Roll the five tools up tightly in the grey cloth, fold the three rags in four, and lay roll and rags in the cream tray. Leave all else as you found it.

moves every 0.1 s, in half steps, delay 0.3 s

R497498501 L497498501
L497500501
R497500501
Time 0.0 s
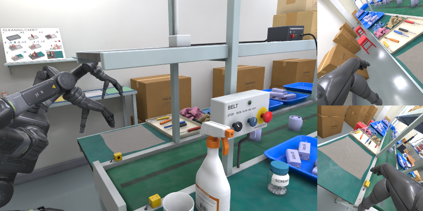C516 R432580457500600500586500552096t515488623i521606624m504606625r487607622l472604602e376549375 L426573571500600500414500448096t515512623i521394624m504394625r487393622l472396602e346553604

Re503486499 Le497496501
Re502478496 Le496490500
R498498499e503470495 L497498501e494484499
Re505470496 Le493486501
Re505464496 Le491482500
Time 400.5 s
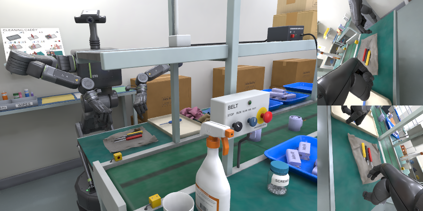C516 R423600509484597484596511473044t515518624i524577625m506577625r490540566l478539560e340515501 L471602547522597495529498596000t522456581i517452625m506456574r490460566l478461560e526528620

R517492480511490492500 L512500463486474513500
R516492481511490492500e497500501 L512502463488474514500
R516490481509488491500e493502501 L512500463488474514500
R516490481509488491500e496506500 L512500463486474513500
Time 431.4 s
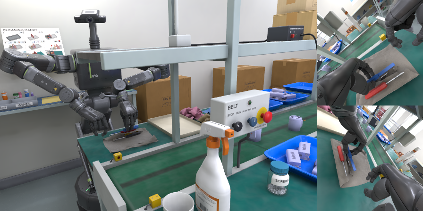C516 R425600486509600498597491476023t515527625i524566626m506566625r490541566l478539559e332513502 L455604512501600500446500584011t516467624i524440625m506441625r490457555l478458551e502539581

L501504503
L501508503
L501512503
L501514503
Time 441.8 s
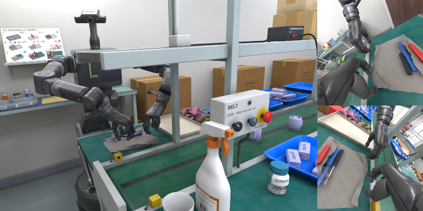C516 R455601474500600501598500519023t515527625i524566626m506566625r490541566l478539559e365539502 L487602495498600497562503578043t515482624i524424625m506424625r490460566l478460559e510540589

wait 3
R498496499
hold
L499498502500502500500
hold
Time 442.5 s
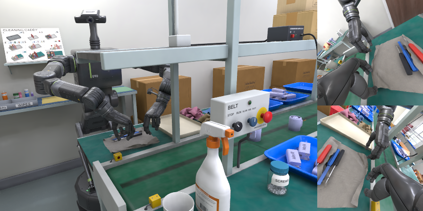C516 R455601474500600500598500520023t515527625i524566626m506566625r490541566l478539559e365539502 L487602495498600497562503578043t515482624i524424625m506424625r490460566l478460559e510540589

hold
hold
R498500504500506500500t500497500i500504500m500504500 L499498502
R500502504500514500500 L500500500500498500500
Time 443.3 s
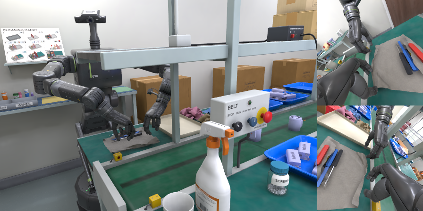C516 R455601474500600500599500512030t515525625i524570626m507569625r490541566l478539559e363538502 L487602495498600497562503578043t515482624i524424625m506424625r490460566l478460559e510540589

R503506504500532500500 L501502498500496500500
R503504504498532499500 L501504498501496498500
R503504504498532499500 L498504499501496498500
R503504504500530500500e507474499 L498502499500496500500
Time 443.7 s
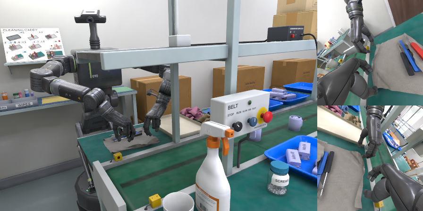C516 R456603474501600500600500490031t515524625i524570626m507570625r490541566l478539559e361535501 L488604494498600497560504580043t515482624i524424625m506424625r490460566l478460559e509541589

R504504505500530500500 L498502499500496500500
R504504505500532500500 L499504497500496500500
R502504505500532500500 L499504497500496500500
R502504505500532500500 L498504499500496500500
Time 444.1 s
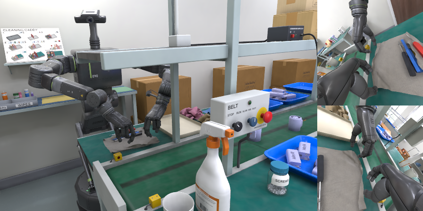C516 R457604474501600500595499469031t515524625i524570626m507570625r490541566l478539559e362530500 L488605493498600498558503582043t515482624i524424625m506424625r490460566l478460559e509541588

R503504504500532500500 L500504500
R504506505500532500500 L500504500501496498500
R504506505499532497500 L501504498
R503504504499532497500 L499504497500496500500
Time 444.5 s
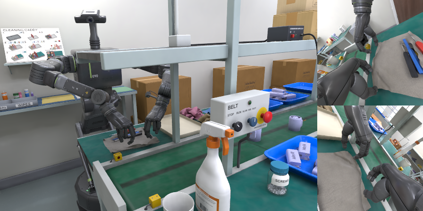C516 R457605475501600500586499449031t515524625i524570626m507570625r490541566l478539559e364528501 L487606493498600498556503583043t515482624i524424625m506424625r490460566l478460559e508542588

R503504504500532500500e518504505 L499504497500496500500
R503504504500530500500 L498504499500496500500
R503504504500530500500 L500504500500496500500
R501506503500528500500 L499506502500496500500
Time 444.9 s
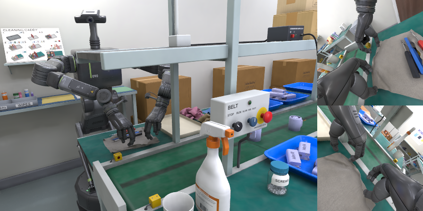C516 R458607475501600499573498432031t515524625i524570626m507570625r490541566l478539559e367529501 L488607492499600498553502585043t515482624i524424625m506424625r490460566l478460559e508542587

R502512505500518500500 L497510501
R500518504 L497518501
R499522502 L497520501
R498520499 L499520502
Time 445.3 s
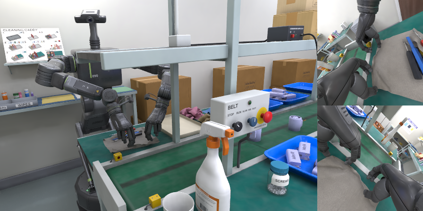C516 R459609476501600499560499420031t515524625i524570626m507570625r490541566l478539559e370531502 L488609492499600498551502586043t515482624i524424625m506424625r490460566l478460559e507543587

R499516502 L500516500
R499510502 L499512502
R499504502 L499504502
hold
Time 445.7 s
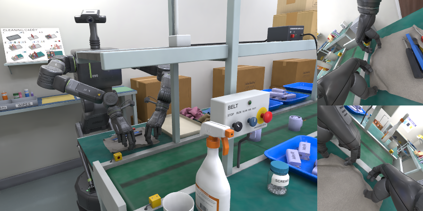C516 R459613475501600499559499419031t515524625i524570626m507570625r490541566l478539559e371534503 L488614492499600498551502586043t515482624i524424625m506424625r490460566l478460559e506545587

hold
hold
Rt500507500i500494500m500495500 Lt500495500i500505500m500505500
hold
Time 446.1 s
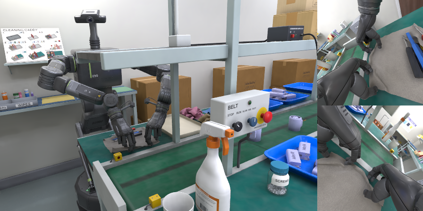C516 R459614476501600499559499419031t515524625i524570626m507570625r490541566l478539559e371534503 L488614491499600498551502586044t515483624i524424625m506424625r490460566l478460559e506546586

Ri500494500m500495500 Lm500505500
Rt500506500i500494500m500495500 Lt500495500i500504500m500505500
Rt500505500i500494500m500495500 Li500504500m500505500
Rt500505500i500494500m500495500 Lt500495500i500504500m500505500
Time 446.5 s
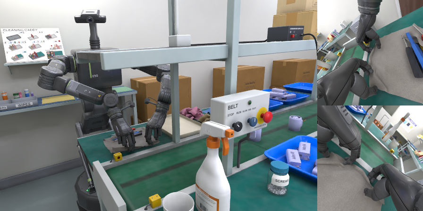C516 R459614476501600499559499419019t515530625i524564626m507565625r490541566l478539559e371534503 L488614492499600499551502586037t515481624i524428625m506429625r490460566l478460559e506546586

Rt500506499i500493499m500495500 Lt500495500i500504500m500505500
Rt500506499i500493499m500495500 Lt500495500i500504500m500505500
Rt500506500i500494500m500495500 Lt500494500i500504500m500505500
Rt500504500i500495500m500495500 Lt500494500i500505500m500505500
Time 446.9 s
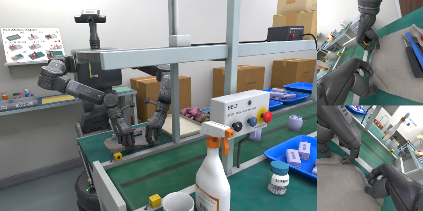C516 R459614476501600499559499420008t515535625i524557626m507559625r490541566l478539559e371534503 L488614492499600499551502586030t515479625i524433625m506435625r490460566l478460559e506546586

Rt500504500i499495499m500495500 Lt500493500i500505500m500505500
Rt500506500i499494499m500495500 Lt500493500i500505500m500505500
Rt500507500m500494500 Lt500492499i500505500m500505500
Rm500494499 Lt500492499i500505500m500505500
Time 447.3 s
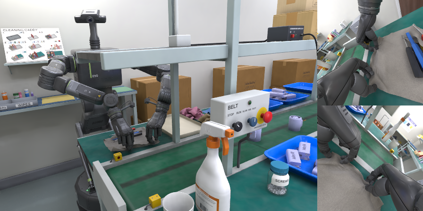C516 R459614476501600499559499419000t515539625i525551626m507553626r490541566l478539559e371534503 L488614492499600499551502586021t515476625i524438625m506441625r490460566l478460559e506546586

Rt501510496i498495498m499494497 Lt500492499i500505500m500505500
Rt501519494i497491497m498489495r500500497l501501498 Lt500493500i500505500m500506500
Rt502525491i496489495m498487493 Lt500493500i500505500m500506500
Rr500500497l501501497 Lt500493500i500506500
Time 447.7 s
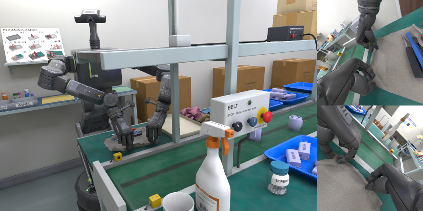C516 R459614476501600499559498419000t515539626i525550626m507552627r490541566l478539559e371534503 L488614492499600499551502586009t515470625i524444626m506447626r490460566l478460559e506546586

Ri496490496r500500497 Lt500491499i500506499m500503499
Rr500500497l500500498 Lt500491499
Rr500500497l500500498 Lt500490499
Rt502525491r500500497l500500498 Lt500490499
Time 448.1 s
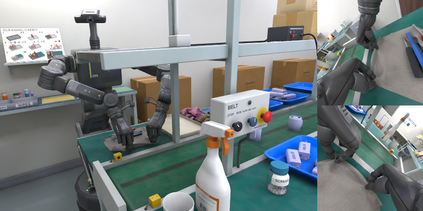C516 R459614476501600499559498419000t515540626i525549625m509551627r490541562l479540556e371534503 L488614491499600498551502586000t515465626i524451625m507452626r490460566l478460559e506546586

Rl500501498 Lt500489498
Rr500501497l500501498 Lt500490497i499504499m499504499
Rl500501498 Lt501484494i497507497m499507496r500500498l501500498
Rl500501498 Lt501478491i496510496m498510495r500500497
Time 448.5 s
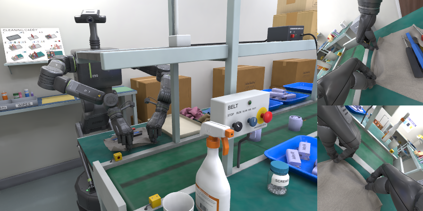C516 R459614476501600499559498419000t515540626i524549625m509551627r490541559l479540554e371534503 L488614491499600498551502586000t515463627i525451625m507451626r490460566l478460559e506546586

Rr499501499 Lt502476491i496510496m498510494l501500497
Lr500500497
Rr499501499 Lr500500497l501500498
Rr500501499 Ll501500498
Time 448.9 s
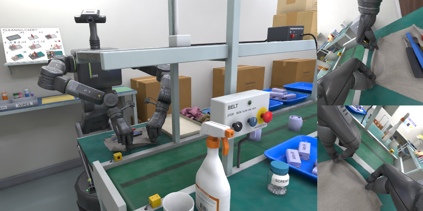C516 R459614476501600499559498419000t515540626i524549625m509551627r490542557l478541551e371534503 L488614491499600498551502586000t515461626i524451625m503453625r490460563l479460557e506546586

Lr500500497l500500498
Ll500500498
Lr500499497l500500498
Ll500499498
Lr500499498
Lr500499498l500499499
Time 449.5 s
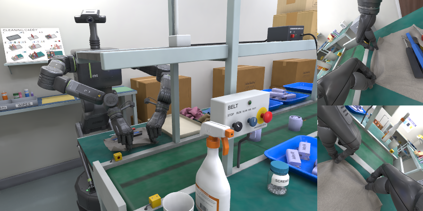C516 R459614476501600499559498419000t515540626i524549625m509551627r490543556l478542551e371534503 L488614491499600498551502586000t514461625i525452625m502454625r490460558l479460553e506546586

R499498502e504494500 L501502503r500499499l500499499
L501500503r500499499
R499496502 Lr499498499l500499499
hold
hold
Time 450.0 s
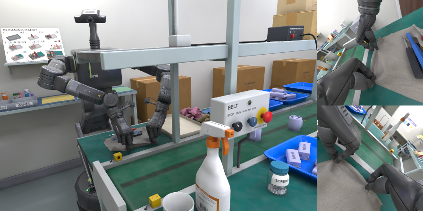C516 R459614476501600499559499419000t515540626i524549625m509551627r490543556l478542551e371533503 L488614491499600498551502586000t514461625i525452625m502454625r490459556l478459551e506546586

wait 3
R499494502 L500496504m503508496e501492498
R498490504 L499490506
R495484504 L497484505
R495482504 L497480505
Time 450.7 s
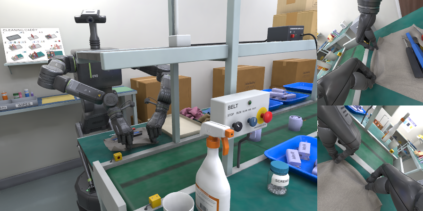C516 R459613476501600499559499419000t515540626i524549625m509551627r490543556l478542551e371533503 L488614492499600498551502586000t514460625i525452625m504453625r489457556l478458551e506545586

R495478504 L497478505
R495478506 L497478505
R495478504 L496478507
R495480504 L498478508
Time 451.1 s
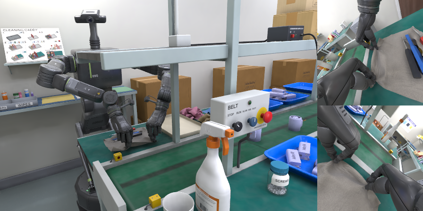C516 R458610476501600499559499419000t515540626i524549625m509551627r490543556l478542551e370531502 L488611492499600498551502586000t516461626i525452625m508452626r489457556l478458551e508543587

R495484504 L499482506
R495488504 L498486504
R496492503
R499494502
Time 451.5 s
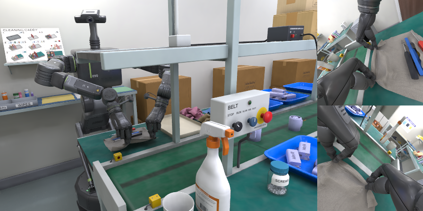C516 R458607477501600499559498419000t515540626i524549625m509551627r490543556l478542551e368529502 L487607493499600498551502586000t516461626i525452625m508452626r489457556l478458551e509541589

hold
hold
hold
hold
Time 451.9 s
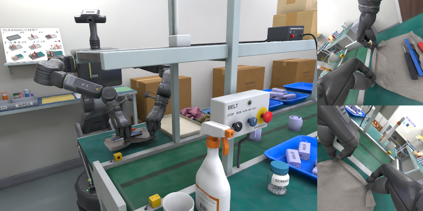C516 R458606477501600499559499419000t515540626i524549625m509551627r490543556l478542551e368529501 L487606493499600498551502586000t515461626i524452625m508452626r489457556l478458551e509540589

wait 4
L499496502
R497496501 L498494504
R496490503500498500500 L498488504500498500500
R495482504498496499500 L499480506
R495476506498494499500 L498472508500496500500
R494472508500494500500 L497468510500494500500
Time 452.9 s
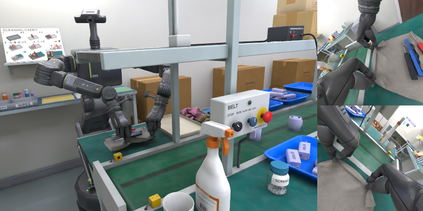C516 R457605477501600499560499420000t515540626i524549625m509551627r490543556l478542551e368528501 L487606494499600498551502586000t515461626i524453625m508452626r489457556l478458551e510540589

R494470508500492500500e492478498 L495466509500494500500
R494470508500492500500 L495468511500494500500
R492472512500492500500 L495468515500494500500
R490474515502494501500 L493472519500494500500e512472511
